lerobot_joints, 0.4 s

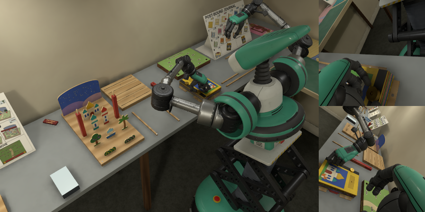R joints 120 77 -74 93 137 -87 -48, 482 -290 260, 5 25 -97, 23 94 25, 36, tips 15 22 125, 23 73 125, 6 72 125, -10 40 66, -21 39 59. L joints 111 33 -95 99 128 -75 -76, 430 5 33, 1 0 -100, 71 70 1, 18, tips 19 -24 107, 17 -69 108, 7 -45 64, -10 -42 57, -22 -41 51. Torso joints 129. Base. Camera -288 914 992, 56 -47 -68, -65 -76 0
{"right_j1.pos": 120.3, "right_j2.pos": 76.6, "right_j3.pos": -74.2, "right_j4.pos": 92.6, "right_j5.pos": 137.3, "right_j6.pos": -87.1, "right_j7.pos": -48.2, "right_grip.pos": 37, "right_thumb_x.pos": 14.9, "right_thumb_y.pos": 21.7, "right_thumb_z.pos": 124.6, "right_index_x.pos": 23.5, "right_index_y.pos": 72.7, "right_index_z.pos": 125.2, "right_middle_x.pos": 6.3, "right_middle_y.pos": 72.4, "right_middle_z.pos": 125.3, "right_ring_x.pos": -9.8, "right_ring_y.pos": 40.2, "right_ring_z.pos": 66.2, "right_little_x.pos": -20.9, "right_little_y.pos": 38.9, "right_little_z.pos": 59.4, "left_j1.pos": 110.7, "left_j2.pos": 32.6, "left_j3.pos": -95.4, "left_j4.pos": 98.7, "left_j5.pos": 128.4, "left_j6.pos": -74.8, "left_j7.pos": -75.6, "left_grip.pos": 19, "left_thumb_x.pos": 18.9, "left_thumb_y.pos": -23.7, "left_thumb_z.pos": 107.4, "left_index_x.pos": 17.3, "left_index_y.pos": -69.4, "left_index_z.pos": 108.1, "left_middle_x.pos": 6.6, "left_middle_y.pos": -44.5, "left_middle_z.pos": 64.2, "left_ring_x.pos": -9.9, "left_ring_y.pos": -41.7, "left_ring_z.pos": 56.9, "left_little_x.pos": -22.1, "left_little_y.pos": -41.5, "left_little_z.pos": 51.3, "t1.pos": 129.0, "forward.pos": 0.0, "left.pos": 0.0, "turn_left.pos": 0.0}

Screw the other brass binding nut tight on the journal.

{"right_j1.pos": 120.5, "right_j2.pos": 76.6, "right_j3.pos": -74.1, "right_j4.pos": 92.5, "right_j5.pos": 137.3, "right_j6.pos": -87.3, "right_j7.pos": -48.0, "right_grip.pos": 38, "right_thumb_x.pos": 15.1, "right_thumb_y.pos": 21.5, "right_thumb_z.pos": 124.6, "right_index_x.pos": 24.0, "right_index_y.pos": 72.6, "right_index_z.pos": 125.2, "right_middle_x.pos": 6.3, "right_middle_y.pos": 72.6, "right_middle_z.pos": 125.6, "right_ring_x.pos": -9.9, "right_ring_y.pos": 40.7, "right_ring_z.pos": 66.3, "right_little_x.pos": -21.4, "right_little_y.pos": 38.9, "right_little_z.pos": 59.4, "left_j1.pos": 123.2, "left_j2.pos": 45.5, "left_j3.pos": -107.8, "left_j4.pos": 120.0, "left_j5.pos": 108.9, "left_j6.pos": -43.5, "left_j7.pos": -19.6, "left_grip.pos": 21, "left_thumb_x.pos": 16.9, "left_thumb_y.pos": -22.2, "left_thumb_z.pos": 106.5, "left_index_x.pos": 16.8, "left_index_y.pos": -71.5, "left_index_z.pos": 108.0, "left_middle_x.pos": 6.6, "left_middle_y.pos": -43.8, "left_middle_z.pos": 73.4, "left_ring_x.pos": -9.9, "left_ring_y.pos": -40.6, "left_ring_z.pos": 61.9, "left_little_x.pos": -21.1, "left_little_y.pos": -39.9, "left_little_z.pos": 57.1, "t1.pos": 127.4, "forward.pos": -0.1, "left.pos": 0.0, "turn_left.pos": 0.0}
